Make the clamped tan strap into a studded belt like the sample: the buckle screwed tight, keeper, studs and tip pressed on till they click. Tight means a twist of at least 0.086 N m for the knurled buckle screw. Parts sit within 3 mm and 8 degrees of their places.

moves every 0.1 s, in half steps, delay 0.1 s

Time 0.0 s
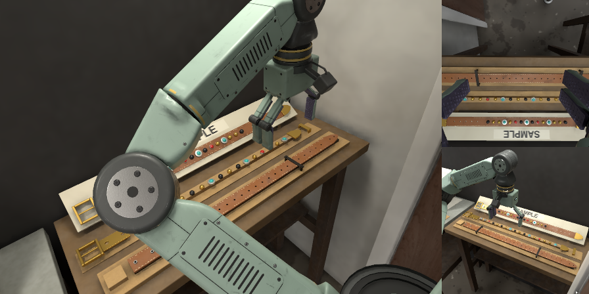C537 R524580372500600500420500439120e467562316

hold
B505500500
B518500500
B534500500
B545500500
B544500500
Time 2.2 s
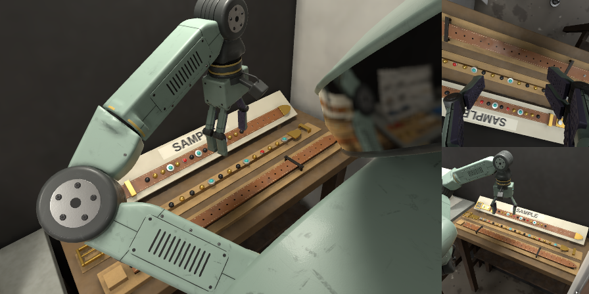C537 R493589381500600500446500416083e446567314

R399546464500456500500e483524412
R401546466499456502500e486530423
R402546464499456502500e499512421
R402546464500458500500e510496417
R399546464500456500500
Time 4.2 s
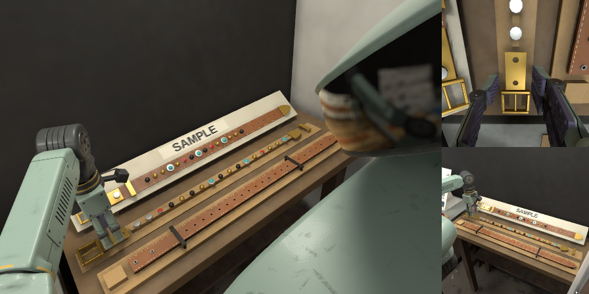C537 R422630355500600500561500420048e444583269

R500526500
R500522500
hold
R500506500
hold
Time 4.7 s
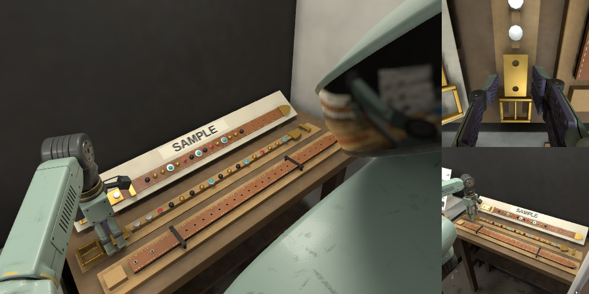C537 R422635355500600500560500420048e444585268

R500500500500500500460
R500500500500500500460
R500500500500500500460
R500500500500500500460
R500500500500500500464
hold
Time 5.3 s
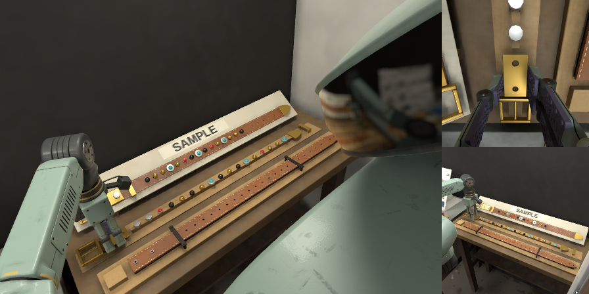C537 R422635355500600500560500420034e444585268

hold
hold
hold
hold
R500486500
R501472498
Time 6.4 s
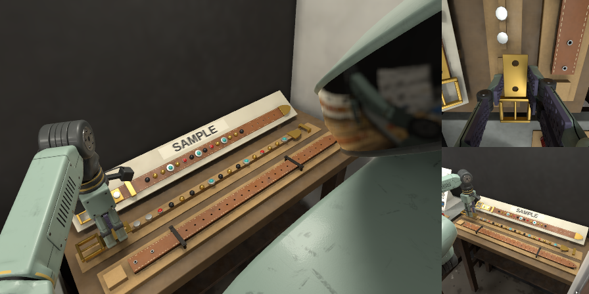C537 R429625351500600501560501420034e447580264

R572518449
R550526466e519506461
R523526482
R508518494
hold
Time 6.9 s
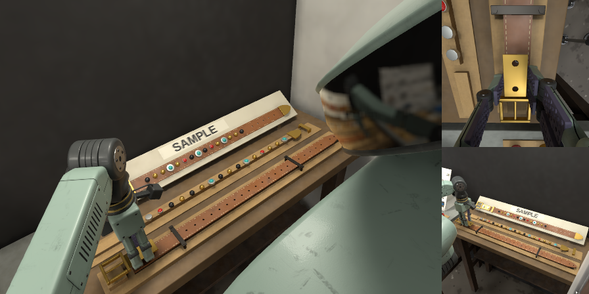C537 R444629340500600500560500420034e453581251

hold
R500500500
R500504500
hold
R500504500
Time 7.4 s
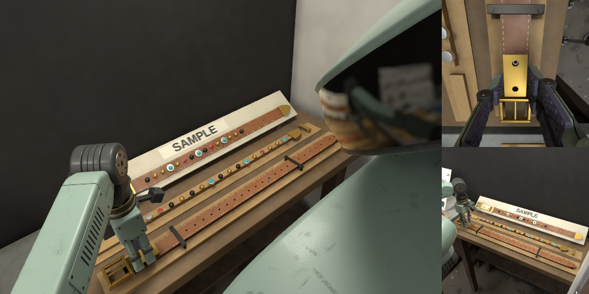C537 R444630340500600500560500420034e453582251

R500504500
R500506500
hold
hold
hold
R500500500500500500514
R500500500500500500510
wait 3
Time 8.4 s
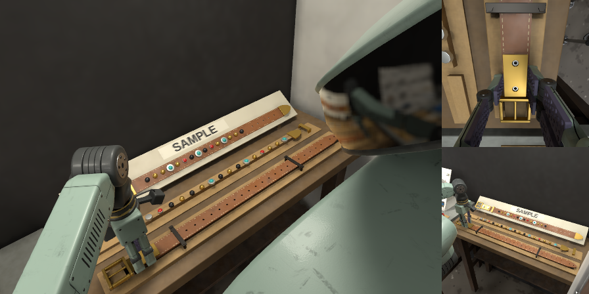C537 R444631340500600500560500420034e453582251

hold
hold
hold
hold
hold
R500488500
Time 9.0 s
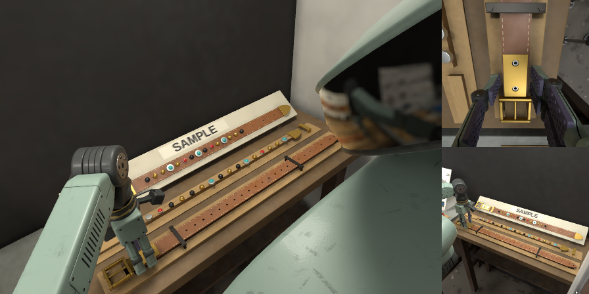C537 R444631340500600500560500420044e453582251

R499476504500500500483
R494468519
R486468538
R476478566
R469492586
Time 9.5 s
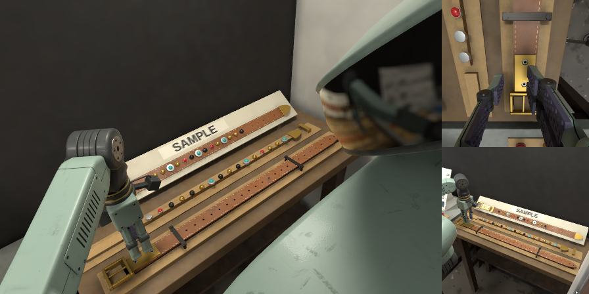C537 R442625345500600500560500420029e451579255

R468504593
R473514582
R482520553
R490522528
R495514509
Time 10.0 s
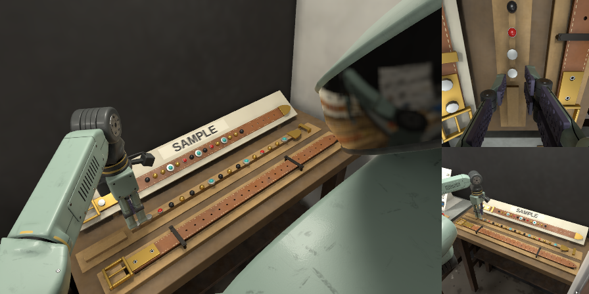C537 R436627364501600499560499420027e443578275

hold
R500502500
hold
R500502500
R500510500
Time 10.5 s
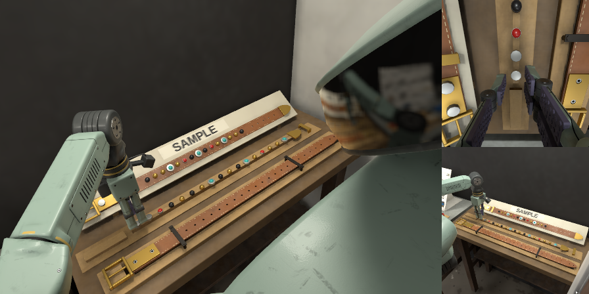C537 R435629365500600500560500420027e443579276

R500520500
R500524500
R500522500
R500514500
hold
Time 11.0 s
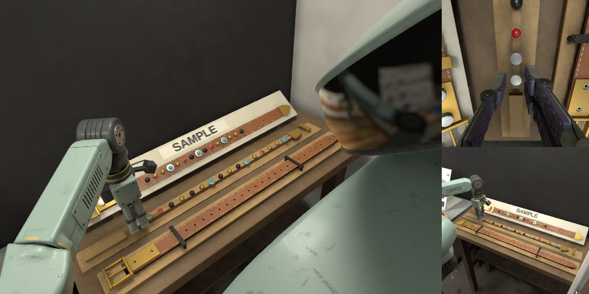C537 R435633365500600500560500420027e442581276

hold
R500498500500500500473
hold
R500500500
hold
hold
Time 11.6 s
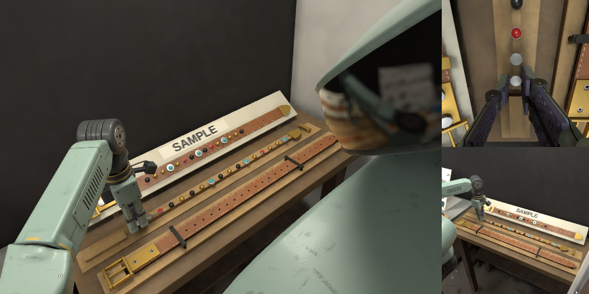C537 R435633365500600500560500420016e442581275

hold
hold
hold
hold
hold
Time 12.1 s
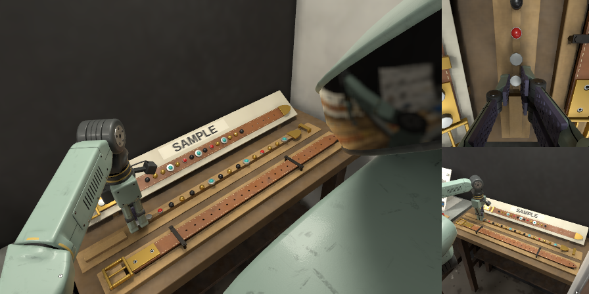C537 R435633365500600500560500420015e442581275

R500498500
R500494500500496500500
R500488500500478500500
R498484499500456500500
R500476497500428500500
R501472496500408500500
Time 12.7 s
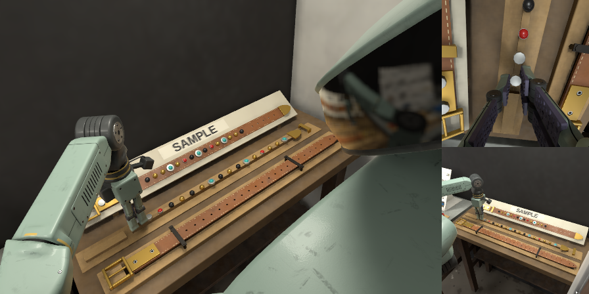C537 R435631365500600500576500435015e443579275

R506470492500398500500e514468493
R510474485500398500500e512482486
R515478479500398500500e514484478
R519480471498394499500e511494475
R524484465498394499500e513494469
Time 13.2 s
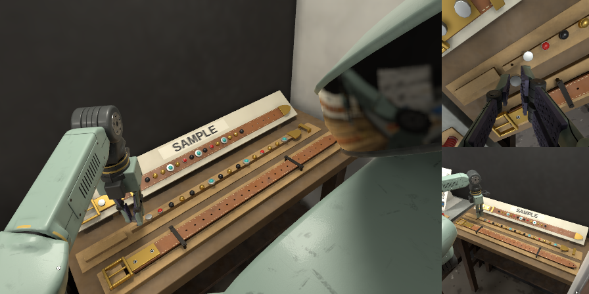C537 R437624361500600500598500520015e447572272

R525492461500394500500e512504461
R528496458500394500500e522490456
R528500458498394499500e516502459
R525504461498396499500e519496461
R525508464498396499500e513510463
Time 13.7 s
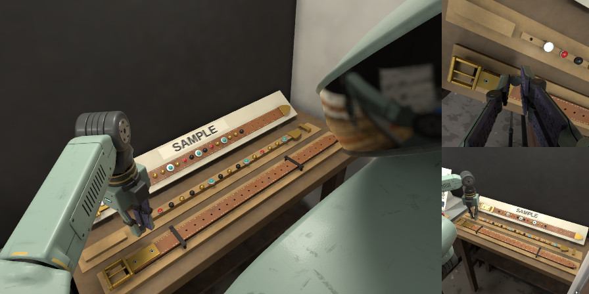C537 R444623351500600500541500591015e451571263

R521508468500396500500e517498470
R518510473500394500500e509512474
R510512482498396499500e510500482
R508514488500398497500e502510488
R504512495500416500500e501506493
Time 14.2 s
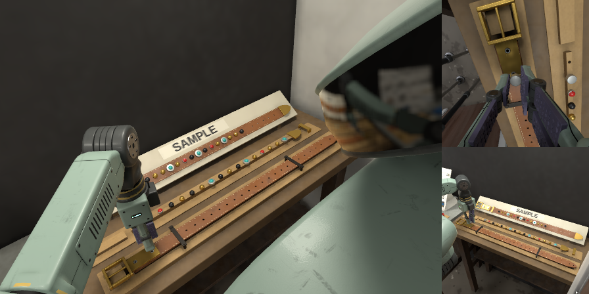C537 R449625344500600500452500588015e454572255

R501508498500436500500
R500504500500466500500
hold
hold
hold
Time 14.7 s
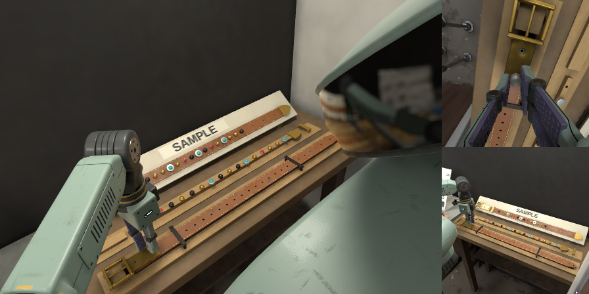C537 R449627344500600500423500563015e455572254

R500506500
R501510498
R501512498
R500508500
R500506500
R500506500500508500500
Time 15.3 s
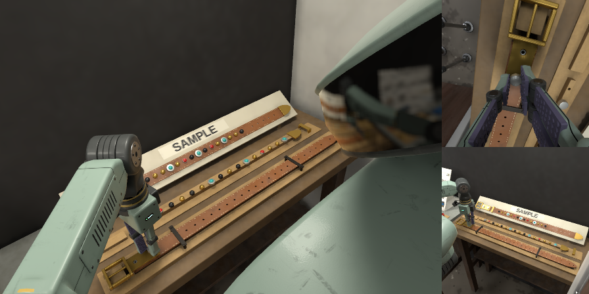C537 R449629344500600500423500563015e455572254

R500504500498544499500
R500502500498586499500
R500502500500608500500
R500502500500614500500e476556506
R500502500500614500500e486534504
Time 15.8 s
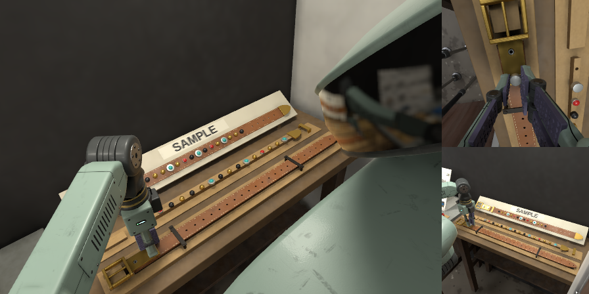C537 R449629344500600500453500588015e452578254

R500502500500612500500e495514503
R500502500500612500500e496512502
R500502500500614500500e499504502
R500502500500614500500e499504502
R500502500500614500500e503494500
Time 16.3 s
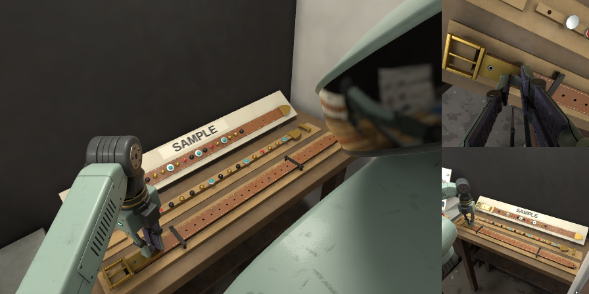C537 R449629344500600500550500587015e450584255

R500502500498614499500e499500502
R500502500500614500500e502494501
R500502500500612500500e499502502
R500502500500614500500e502496501
R500502500500614500500
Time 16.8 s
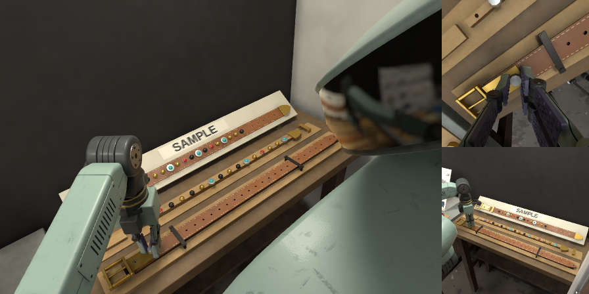C537 R449629344500600500600500504015e450583255

R500502500500614500500e500500500
R500502500500614500500e499502502
R500502500500612500500e504490498
R500502500500614500500e499504502
R500502500500614500500e503492500
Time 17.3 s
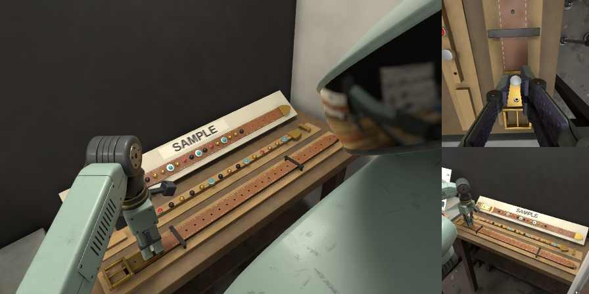C537 R449629344500600500548500412015e450584255

R500502500500616500500e497506503
R500502500500614500500e499504502
R500502500500612500500e499504502
R500502500500608500500e500500500
R500502500500568500500
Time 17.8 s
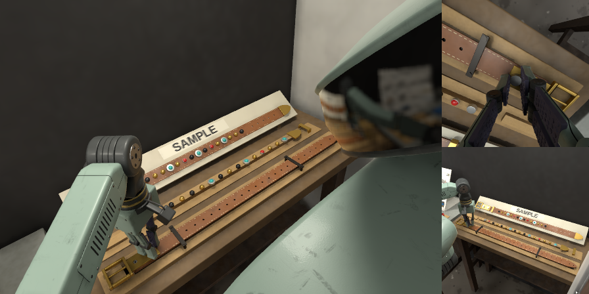C537 R449629344500600500451500413015e450584255

R500502500500526500500
hold
hold
R500502500500498500515
R500502500500498500507
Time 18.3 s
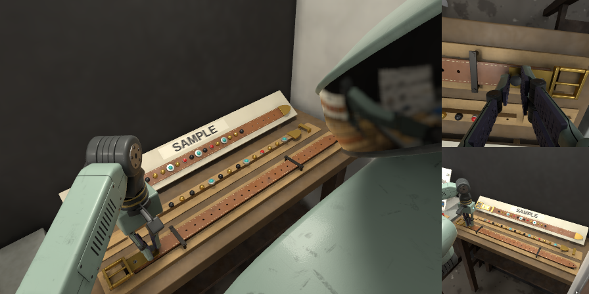C537 R449629344500600500427500432015e450584255

hold
hold
R500498500500494500500
R500498500500456500500
R499498502500416500500e517456496
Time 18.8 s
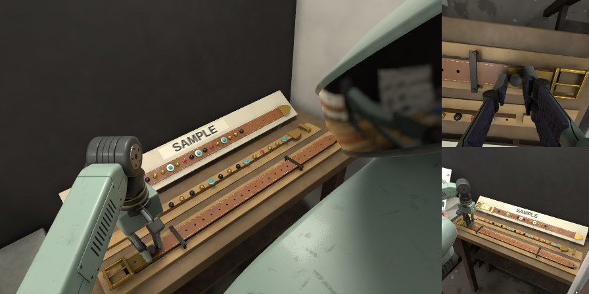C537 R449630344500600500428500430022e450584255

R499500502500392500500
R500500500500388500500
R498500499500388500500e514472496
R500498500500390500500e507486498
R500500500500388500500e501498498
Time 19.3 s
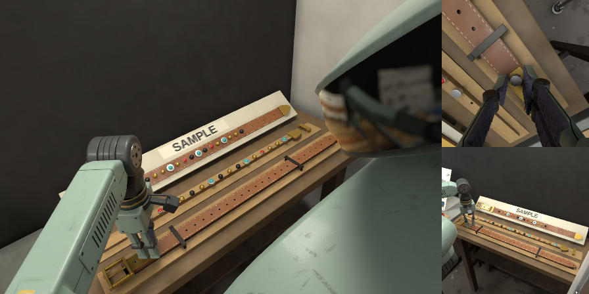C537 R449629344500600500507500400022e454574254

R500500500500388500500e501498498
R498500499500388500500e496510499
R498500499500388500500e501498498
R500500500500390500500e498504499
R500500500499390502500e503494500
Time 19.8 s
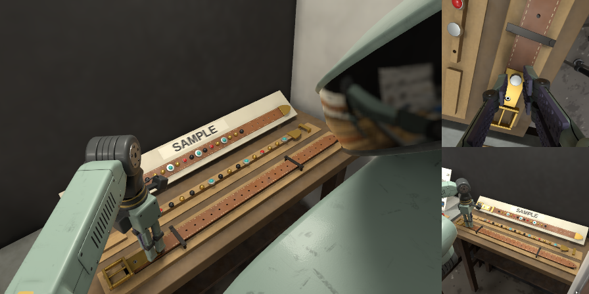C537 R449629344500600500588500452022e454574254

R500500500500390500500e500504500
R498500499500388500500e504492498
R500500500500388500500e498504499
R501500498500388500500e500500500
R501502498500388500500e498508499
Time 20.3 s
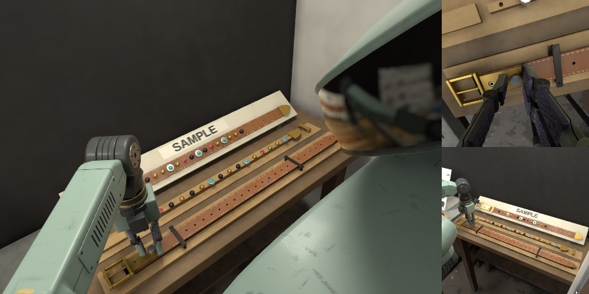C537 R449629344500600500593500538022e454573254

R500500500500388500500e503494500
R500500500500388500500e499502502
R500498500500388500500e503494500
R500500500500390500500e500502500
R500500500500388500500e497506500
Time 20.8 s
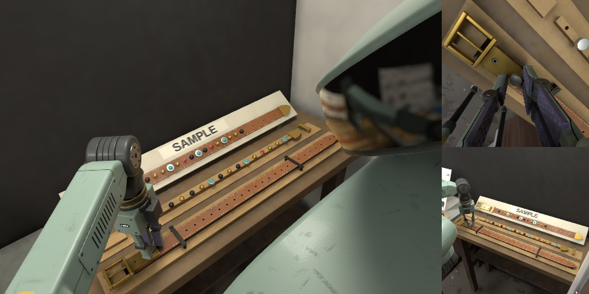C537 R449629344500600500510500600022e455573254

R502500501500390500500e497504500
R503500500500398500500e502494501
R501500498500432500500e503496500
R500500500500472500500
hold
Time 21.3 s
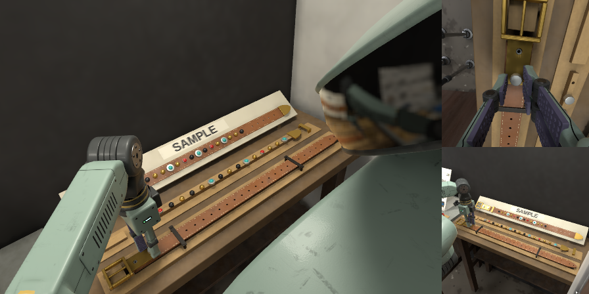C537 R449629344500600500430500571022e455573254

R500500500500500500478
hold
hold
hold
hold
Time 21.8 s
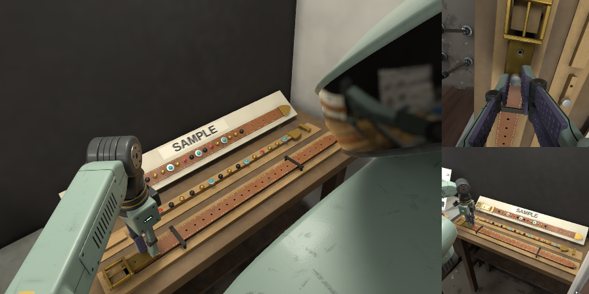C537 R449629344500600500428500569016e455573254

hold
hold
hold
R500500500498508499500
R500500500498546499500
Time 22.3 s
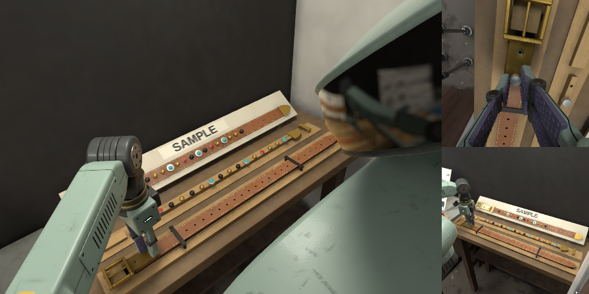C537 R449629344500600500428500569015e455573254

R500500500500586500500
R500500500500608500500
R500500500500610500500e478554508
R500500500500612500500e487532502
R500500500500612500500e495514503
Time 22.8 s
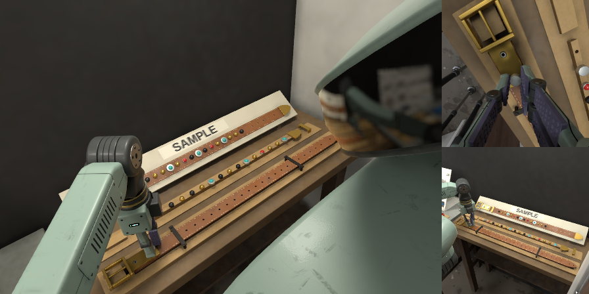C537 R449629344500600500481500598015e451582255

R500500500500614500500e501498498
R500500500500612500500e500500500
R500500500500614500500e503494497
R500500500500614500500e500500500
R500500500500614500500e502496501
